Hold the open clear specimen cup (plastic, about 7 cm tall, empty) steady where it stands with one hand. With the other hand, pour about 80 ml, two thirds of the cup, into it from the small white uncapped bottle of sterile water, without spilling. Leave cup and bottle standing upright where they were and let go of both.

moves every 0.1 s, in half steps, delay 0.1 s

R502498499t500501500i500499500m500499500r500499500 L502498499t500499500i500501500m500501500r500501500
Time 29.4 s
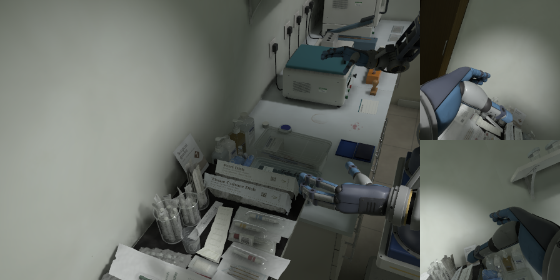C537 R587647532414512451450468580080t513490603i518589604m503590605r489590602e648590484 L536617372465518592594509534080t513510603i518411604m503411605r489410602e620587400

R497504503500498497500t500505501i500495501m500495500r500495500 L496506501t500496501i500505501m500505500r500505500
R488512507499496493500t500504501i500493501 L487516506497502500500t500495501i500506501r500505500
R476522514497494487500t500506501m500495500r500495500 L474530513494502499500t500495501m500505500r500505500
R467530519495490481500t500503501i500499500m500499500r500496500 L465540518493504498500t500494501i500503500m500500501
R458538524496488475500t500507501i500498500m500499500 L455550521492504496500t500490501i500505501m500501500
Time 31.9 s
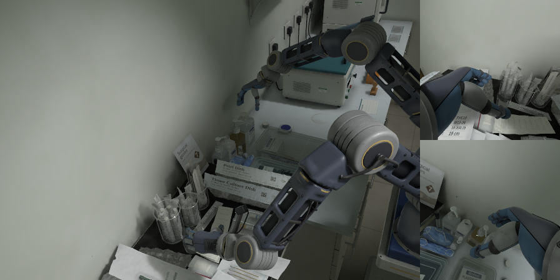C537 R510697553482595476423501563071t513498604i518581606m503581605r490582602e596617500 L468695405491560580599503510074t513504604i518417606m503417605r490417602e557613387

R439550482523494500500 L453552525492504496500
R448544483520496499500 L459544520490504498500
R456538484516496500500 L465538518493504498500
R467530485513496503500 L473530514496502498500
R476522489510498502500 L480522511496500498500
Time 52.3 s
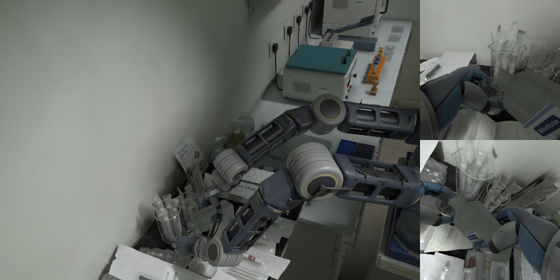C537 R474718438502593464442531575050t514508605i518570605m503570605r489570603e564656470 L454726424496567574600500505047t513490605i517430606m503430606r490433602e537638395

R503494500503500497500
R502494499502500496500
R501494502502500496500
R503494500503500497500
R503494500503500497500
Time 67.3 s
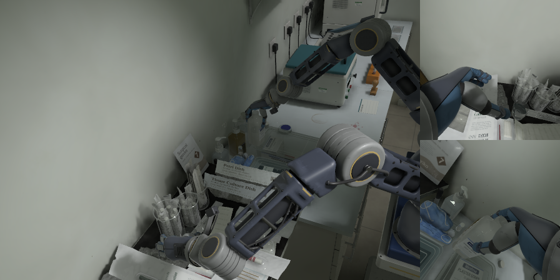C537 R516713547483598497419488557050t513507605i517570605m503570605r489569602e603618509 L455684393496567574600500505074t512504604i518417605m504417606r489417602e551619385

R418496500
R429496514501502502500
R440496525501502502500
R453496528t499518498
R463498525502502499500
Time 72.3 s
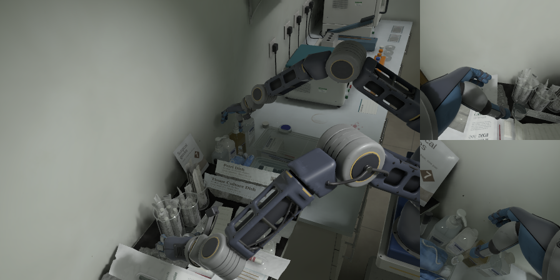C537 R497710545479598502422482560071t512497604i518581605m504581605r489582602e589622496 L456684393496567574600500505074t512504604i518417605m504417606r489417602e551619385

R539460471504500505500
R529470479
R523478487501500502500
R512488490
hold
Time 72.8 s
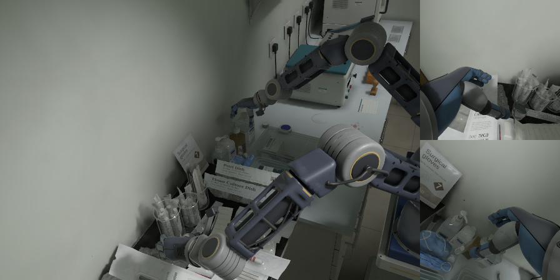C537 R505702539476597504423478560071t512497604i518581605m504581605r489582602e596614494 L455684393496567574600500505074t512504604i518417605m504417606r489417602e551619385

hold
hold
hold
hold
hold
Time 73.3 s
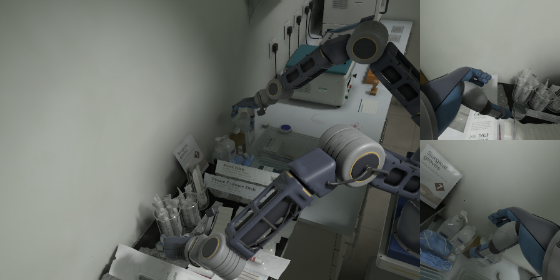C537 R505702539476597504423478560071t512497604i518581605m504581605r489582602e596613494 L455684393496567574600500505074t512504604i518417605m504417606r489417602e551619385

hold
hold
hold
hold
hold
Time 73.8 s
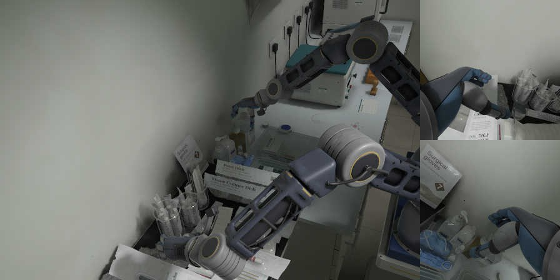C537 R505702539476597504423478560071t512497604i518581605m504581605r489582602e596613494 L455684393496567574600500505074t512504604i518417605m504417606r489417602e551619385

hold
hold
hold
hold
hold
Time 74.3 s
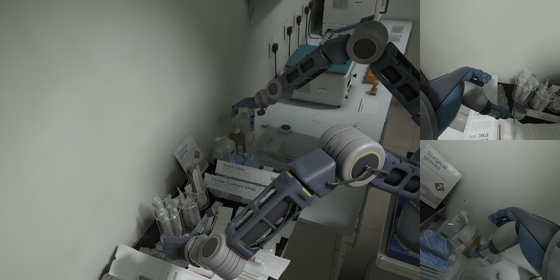C537 R505702539476597504423478560071t512497604i518581605m504581605r489582602e596613494 L455684393496567574600500505074t512504604i518417605m504417606r489417602e551619385

hold
hold
hold
hold
hold
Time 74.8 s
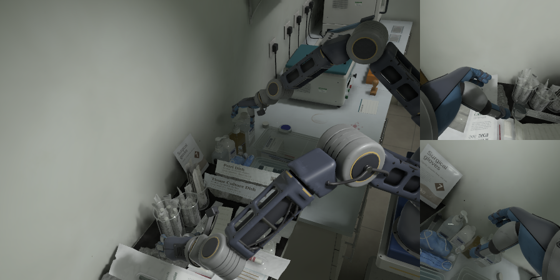C537 R505702539476597504423478560071t512497604i518581605m504581605r489582602e596613494 L455684393496567574600500505074t512504604i518417605m504417606r489417602e551619385

done
